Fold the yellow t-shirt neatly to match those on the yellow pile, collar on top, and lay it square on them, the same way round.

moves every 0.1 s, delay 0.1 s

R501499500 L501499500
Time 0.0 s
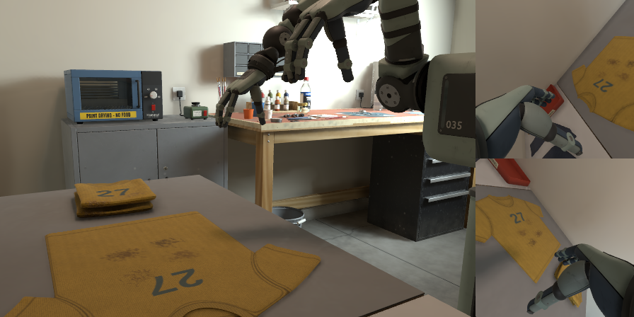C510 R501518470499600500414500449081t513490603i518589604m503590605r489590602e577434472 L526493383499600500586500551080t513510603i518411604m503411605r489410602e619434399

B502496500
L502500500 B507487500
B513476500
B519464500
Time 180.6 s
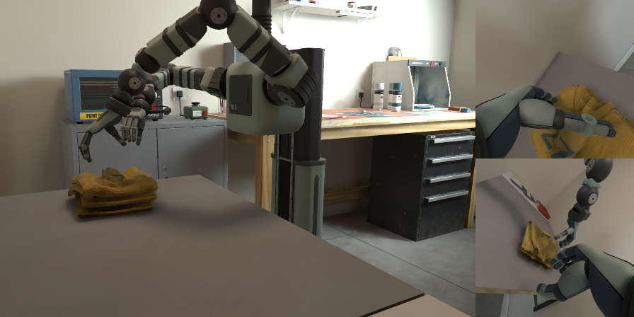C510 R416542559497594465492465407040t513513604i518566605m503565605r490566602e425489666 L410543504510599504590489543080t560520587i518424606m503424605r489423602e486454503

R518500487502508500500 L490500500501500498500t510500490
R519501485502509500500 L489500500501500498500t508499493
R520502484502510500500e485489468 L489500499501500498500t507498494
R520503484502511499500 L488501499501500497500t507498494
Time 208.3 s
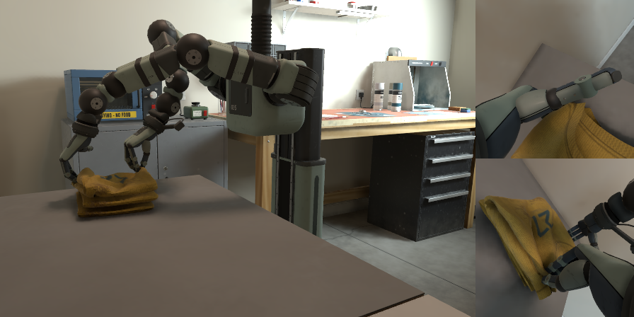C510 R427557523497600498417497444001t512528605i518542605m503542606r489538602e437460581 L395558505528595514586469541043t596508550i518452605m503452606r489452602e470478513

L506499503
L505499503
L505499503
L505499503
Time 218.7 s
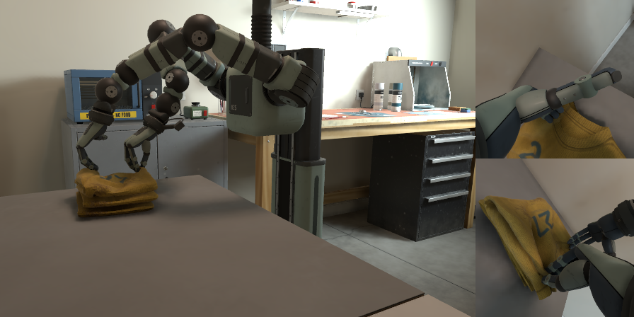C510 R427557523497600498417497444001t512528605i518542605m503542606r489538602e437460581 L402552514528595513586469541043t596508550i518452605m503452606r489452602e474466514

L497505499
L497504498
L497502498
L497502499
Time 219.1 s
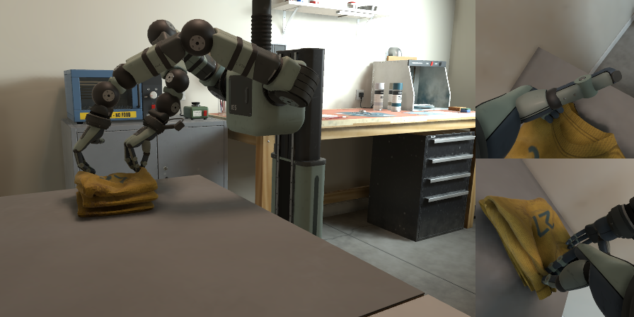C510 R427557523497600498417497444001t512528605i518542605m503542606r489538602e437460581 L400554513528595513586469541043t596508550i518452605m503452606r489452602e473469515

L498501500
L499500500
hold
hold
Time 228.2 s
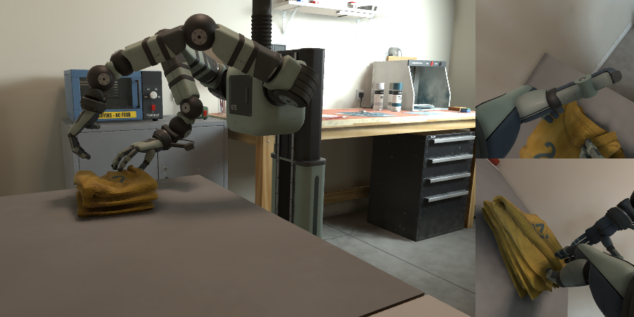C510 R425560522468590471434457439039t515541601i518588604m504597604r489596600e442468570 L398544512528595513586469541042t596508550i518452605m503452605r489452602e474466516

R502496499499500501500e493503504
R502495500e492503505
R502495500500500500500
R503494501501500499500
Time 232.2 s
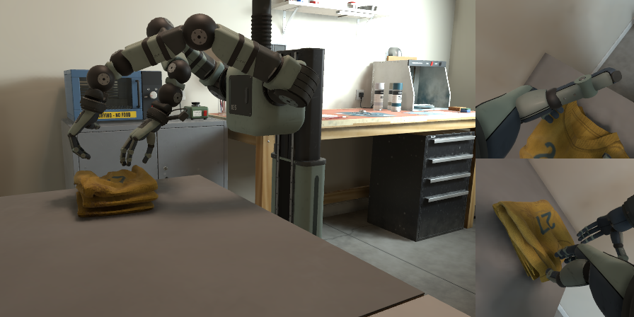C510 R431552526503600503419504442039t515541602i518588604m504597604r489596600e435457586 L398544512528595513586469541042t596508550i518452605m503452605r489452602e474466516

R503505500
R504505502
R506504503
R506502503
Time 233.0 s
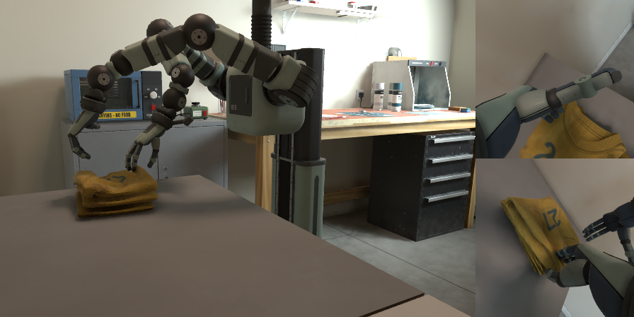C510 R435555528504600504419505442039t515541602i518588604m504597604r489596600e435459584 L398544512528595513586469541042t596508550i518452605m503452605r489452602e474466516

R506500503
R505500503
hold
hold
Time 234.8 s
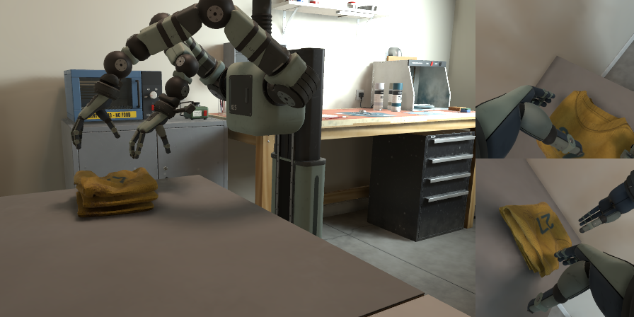C510 R436546530503600502418504443081t512490603i518588605m504589605r489590602e437454588 L407533507517598508589481542080t513510603i518411604m503410605r490410602e485453510

R495485513499501502500 L525490488499500503500
R495485515499501502500 L529490487499500504500
R495486515499501501500 L533491485498500504500
R494487515499501501500 L535491484498500504500
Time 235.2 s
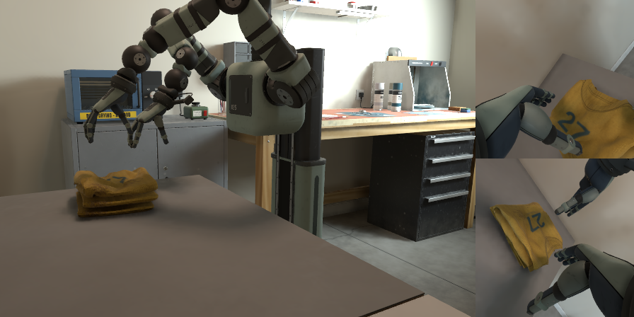C510 R433541535501600501418501443081t512489603i518588605m504589605r489590602e436449596 L416529502512599506589486542080t512510603i518411604m503410605r490410602e495445504

R493488516499501501500 L535493484498500504500
R493489517499501501500 L534495484498500503500
R493490518500501501500 L533497485498500503500
R492491519500501501500 L532498487498500503500
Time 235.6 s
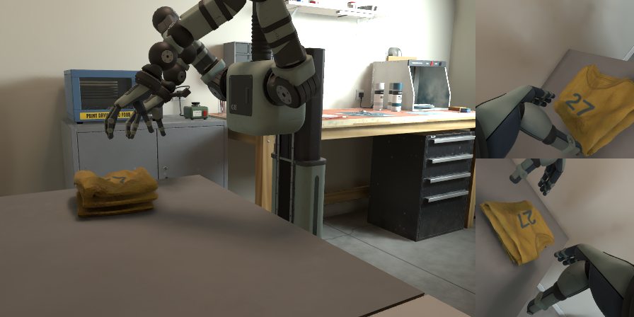C510 R429535543500600499417499445081t512489603i518588605m504589605r489590602e435446605 L433526494506600503590494543080t512510603i518411604m503410605r490410602e510439498

R492491520499502501500 L531498487499500503500
R492491520e495501524 L530499487499500502500e529501484
R492492520500501501500e495502525 L530499488499500502500
R492493521500501501500 L528499488499500502500
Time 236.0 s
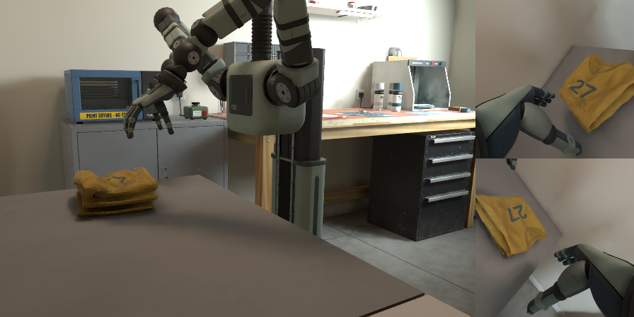C510 R425531551498600498416498446081t512489603i518588605m504589605r489590602e434445616 L447526488501600501590499543080t512510603i518411604m503410605r490410602e524438491

R492493521500501501500 L527499489499500502500
R491493521500501501500 L527499490
R492495520499501501500 L525499491499500501500
R492495519499501501500 L523499492498500502500e528512487
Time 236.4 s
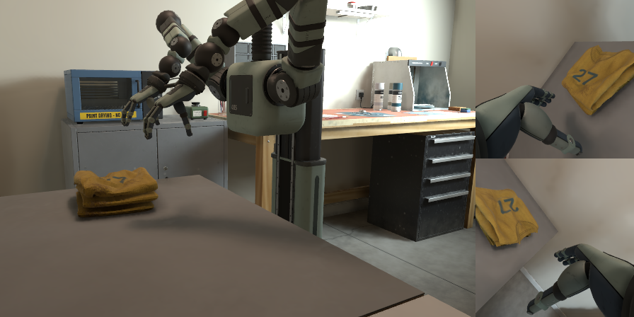C510 R421528560497600498415496448081t512489603i518588605m504589605r489590602e433445628 L459526483498600500590501543080t512510603i518411604m503410605r490410602e538440487

R492496518500501501500 L522500492e529521479
R493496516 L520500492499499501500e527532471
R494497515500501501500 L518499493499499501500e525536472
R495498514 L516499494499500501500e521534478
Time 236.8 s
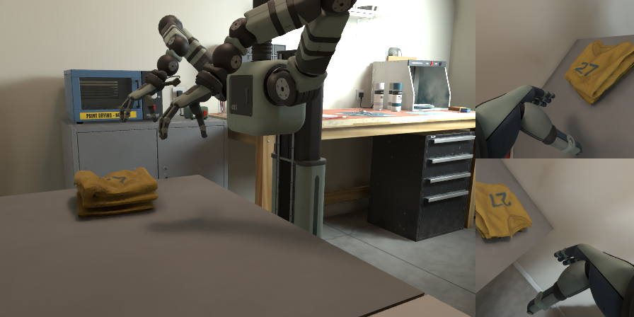C510 R418527568496600497414495449081t512489603i518588605m504589605r489590602e433448638 L468526479496600498590505543080t512510603i518411604m503410605r490410602e552449478

R498498508500501500500 L510499497e511519488
hold
R500500501
hold
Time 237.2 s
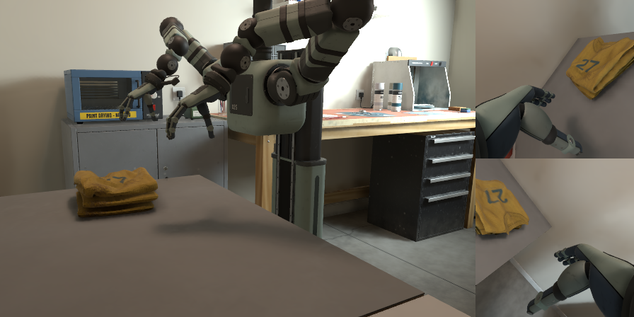C510 R417526571496600497414495450081t512489603i518588605m504589605r489590602e433449643 L471526478495600497590506543080t512510603i518411604m503410605r490410602e558458472

hold
hold
R501498501 L501499502
L500499502
L500499502
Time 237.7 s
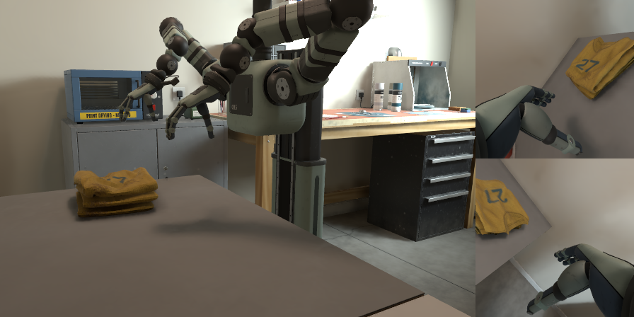C510 R416526571496600498414495450081t512489603i518588605m504589605r489590602e433449643 L471526478495600497590505543080t512510603i518411604m503410605r490410602e557458472

hold
hold
hold
hold
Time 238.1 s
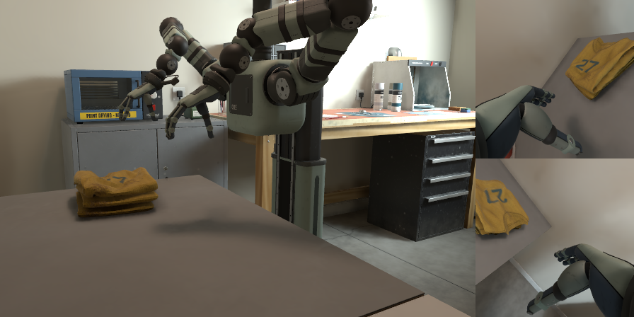C510 R416526571496600497414495450081t512489603i518588605m504589605r489590602e433449643 L471526478495600497590505543080t512510603i518411604m503410605r490410602e557458472

hold
hold
hold
hold
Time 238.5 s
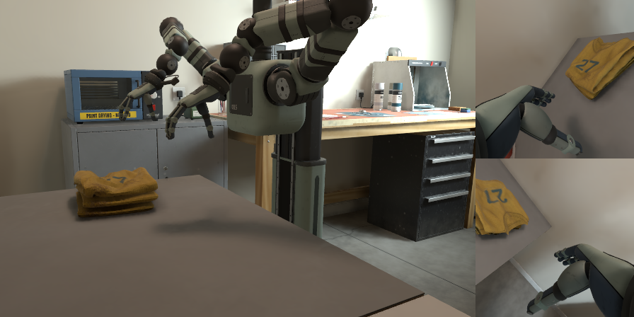C510 R416526571496600497414495450081t512489603i518588605m504589605r489590602e433449643 L471526478495600497590505543080t512510603i518411604m503410605r490410602e557458472

hold
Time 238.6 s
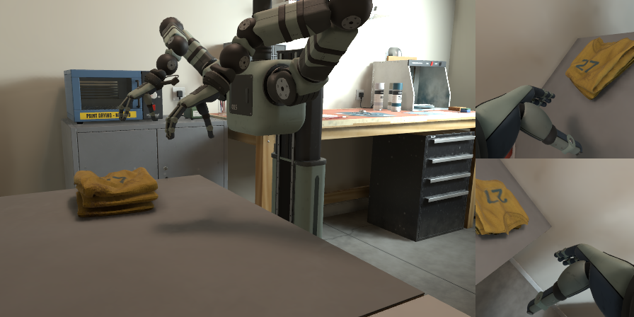C510 R416526571496600497414495450081t512489603i518588605m504589605r489590602e433449643 L471526478495600497590505543080t512510603i518411604m503410605r490410602e557458472

hold
hold
hold
hold
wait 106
done
